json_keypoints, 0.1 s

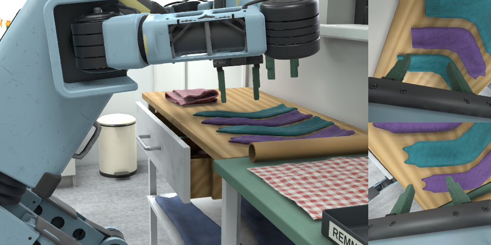R 412 -101 878, 9 -2 -100, 96 -28 9, 64. L 603 72 900, 3 -12 -99, -96 -29 0, 72. Base. Camera -18 -1200 1085, 25 94 -22, 97 -26 0
{"right": {"points": [401.9, -98.4, 998.0, 372.2, -88.7, 874.7, 452.7, -112.3, 882.2]}, "left": {"points": [599.1, 86.5, 1019.1, 559.0, 58.4, 900.2, 647.1, 85.2, 899.9]}, "base": [0.0, 0.0, 0.000]}

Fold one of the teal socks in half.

{"right": {"points": [389.1, -58.2, 973.6, 367.1, -48.8, 849.6, 438.8, -78.6, 859.4]}, "left": {"points": [615.9, 47.4, 999.4, 585.8, 15.0, 880.5, 660.5, 48.9, 880.7]}, "base": [0.0, 0.1, 0.000]}
